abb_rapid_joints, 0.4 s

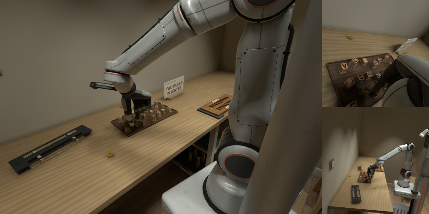R joints -29 -1 124 -62 65 83, 516 112 869, 0 0 -100, 69 -72 0, 24, tips 22 35 177, 22 98 178, 9 62 105, -14 57 94, -31 56 85. Torso joints 376. Base. Camera -101 355 1264, 75 -48 -46, -54 -84 -2
MoveAbsJ [-29.0,-1.1,124.1,-62.5,65.4,83.2], vmax, fine, tool0;
g_MoveTo 24.3;
Set_thumb [21.5,34.5,176.7];
Set_index [21.6,98.4,177.8];
Set_middle [8.9,61.8,105.2];
Set_ring [-14.0,56.9,93.8];
Set_little [-30.6,55.6,84.8];
Set_torso [376.0];
Set_base [0.0,0.0,0.0];

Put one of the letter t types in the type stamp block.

MoveAbsJ [-28.4,-1.0,124.0,-62.4,64.6,82.6], vmax, fine, tool0;
g_MoveTo 24.4;
Set_thumb [21.8,34.3,176.7];
Set_index [21.3,98.9,177.8];
Set_middle [8.8,61.7,105.2];
Set_ring [-14.1,57.0,93.4];
Set_little [-30.2,55.6,85.0];
Set_base [-0.1,0.0,0.0];
